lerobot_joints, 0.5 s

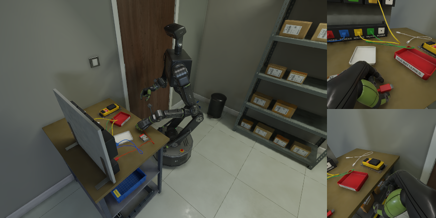R joints 10 4 -72 125 -37 -93 109, 321 95 121, 38 59 -71, 85 -53 1, 19, tips 15 23 124, 15 71 125, 6 43 74, -10 41 66, -21 39 59. L joints -24 14 23 117 41 -51 28, 378 325 14, 36 -52 -78, -83 -56 -1, 15, tips 16 -26 125, 15 -68 126, 6 -44 74, -10 -41 66, -22 -39 60. Torso joints 458. Base. Camera 336 1299 909, -13 -79 -60, -99 14 3
{"right_j1.pos": 10.1, "right_j2.pos": 4.4, "right_j3.pos": -72.0, "right_j4.pos": 125.2, "right_j5.pos": -37.0, "right_j6.pos": -93.4, "right_j7.pos": 109.4, "right_grip.pos": 20, "right_thumb_x.pos": 14.9, "right_thumb_y.pos": 23.4, "right_thumb_z.pos": 124.0, "right_index_x.pos": 15.1, "right_index_y.pos": 71.0, "right_index_z.pos": 125.3, "right_middle_x.pos": 6.0, "right_middle_y.pos": 43.3, "right_middle_z.pos": 74.1, "right_ring_x.pos": -9.8, "right_ring_y.pos": 40.5, "right_ring_z.pos": 65.7, "right_little_x.pos": -21.3, "right_little_y.pos": 38.7, "right_little_z.pos": 59.4, "left_j1.pos": -23.6, "left_j2.pos": 13.5, "left_j3.pos": 23.3, "left_j4.pos": 117.4, "left_j5.pos": 41.0, "left_j6.pos": -50.6, "left_j7.pos": 28.0, "left_grip.pos": 16, "left_thumb_x.pos": 16.3, "left_thumb_y.pos": -26.2, "left_thumb_z.pos": 124.7, "left_index_x.pos": 15.5, "left_index_y.pos": -68.4, "left_index_z.pos": 126.1, "left_middle_x.pos": 6.2, "left_middle_y.pos": -43.9, "left_middle_z.pos": 74.0, "left_ring_x.pos": -9.8, "left_ring_y.pos": -40.6, "left_ring_z.pos": 65.5, "left_little_x.pos": -21.5, "left_little_y.pos": -38.7, "left_little_z.pos": 59.9, "t1.pos": 457.5, "forward.pos": 0.0, "left.pos": 0.0, "turn_left.pos": 0.0}

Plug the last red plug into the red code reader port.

{"right_j1.pos": 10.1, "right_j2.pos": 4.3, "right_j3.pos": -72.0, "right_j4.pos": 125.2, "right_j5.pos": -37.0, "right_j6.pos": -93.4, "right_j7.pos": 109.3, "right_grip.pos": 19, "right_thumb_x.pos": 15.0, "right_thumb_y.pos": 23.5, "right_thumb_z.pos": 123.8, "right_index_x.pos": 14.7, "right_index_y.pos": 70.8, "right_index_z.pos": 124.9, "right_middle_x.pos": 5.9, "right_middle_y.pos": 43.5, "right_middle_z.pos": 74.5, "right_ring_x.pos": -9.9, "right_ring_y.pos": 40.5, "right_ring_z.pos": 65.7, "right_little_x.pos": -20.6, "right_little_y.pos": 38.9, "right_little_z.pos": 58.7, "left_j1.pos": -23.7, "left_j2.pos": 13.4, "left_j3.pos": 23.1, "left_j4.pos": 116.9, "left_j5.pos": 40.8, "left_j6.pos": -50.7, "left_j7.pos": 27.9, "left_grip.pos": 0, "left_thumb_x.pos": 15.1, "left_thumb_y.pos": -35.0, "left_thumb_z.pos": 124.8, "left_index_x.pos": 16.5, "left_index_y.pos": -55.2, "left_index_z.pos": 125.7, "left_middle_x.pos": 6.2, "left_middle_y.pos": -43.8, "left_middle_z.pos": 73.5, "left_ring_x.pos": -9.9, "left_ring_y.pos": -40.6, "left_ring_z.pos": 65.6, "left_little_x.pos": -21.3, "left_little_y.pos": -38.6, "left_little_z.pos": 59.9, "t1.pos": 457.3, "forward.pos": 0.2, "left.pos": 0.1, "turn_left.pos": 0.0}
